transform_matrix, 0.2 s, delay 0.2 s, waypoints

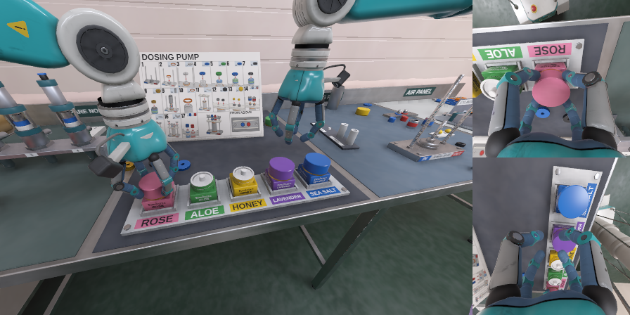R 373 -302 120, 0 0 -100, -55 83 0, 36, tips 0 -25 123, 25 0 123, 0 25 123, -24 0 123. L 426 -11 59, 0 0 -100, -42 91 0, 49, tips 0 31 123, 31 0 123, 0 -31 123, -31 0 123. Base. Head -29 34. Camera 154 -42 274, 72 -39 -57, -48 -88 0
right matrix: -0.832 -0.554 0.002 0.373 -0.554 0.832 0.000 -0.302 -0.001 -0.001 -1.000 0.120; gripper: 0.036; thumb: 0.000 -0.025 0.123; index: 0.025 0.000 0.123; middle: 0.000 0.025 0.123; ring: -0.024 0.000 0.123
left matrix: -0.909 -0.416 0.002 0.426 -0.416 0.909 0.000 -0.011 -0.001 -0.001 -1.000 0.059; gripper: 0.049; thumb: 0.000 0.031 0.123; index: 0.031 0.000 0.123; middle: 0.000 -0.031 0.123; ring: -0.031 0.000 0.123
base: 0.000 0.000 0.000
head: -0.499 0.602

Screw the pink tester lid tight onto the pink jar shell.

right matrix: -0.832 -0.554 0.002 0.373 -0.554 0.832 0.000 -0.301 -0.001 -0.001 -1.000 0.119; thumb: 0.000 -0.024 0.123; middle: 0.000 0.024 0.123
left matrix: -0.835 -0.550 0.007 0.426 -0.550 0.835 -0.004 -0.011 -0.004 -0.007 -1.000 0.059; gripper: 0.056; thumb: 0.000 0.035 0.123; index: 0.035 0.000 0.123; middle: 0.000 -0.035 0.123; ring: -0.035 0.000 0.123
